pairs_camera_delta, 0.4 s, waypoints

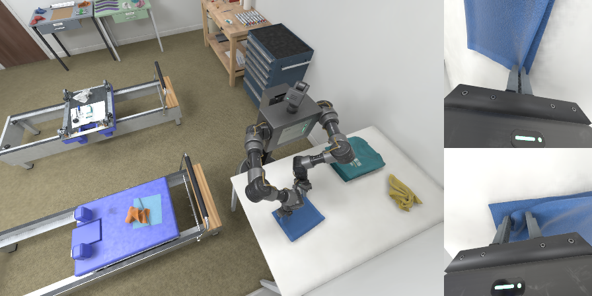R 391 427 1218, 2 54 84, 83 -48 29, 32. L 565 323 1278, 28 86 43, -41 -30 86, 3. Base. Camera 2081, -2 -54 -84

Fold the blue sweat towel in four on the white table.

R: position x=-9 y=+1 z=+0 grip=+14 | L: position x=+0 y=+0 z=+0 rotation rx=-0.1 ry=+0.1 rz=+0.0 grip=-3 | base forward=+0 left=+0 turn_left=+0.0
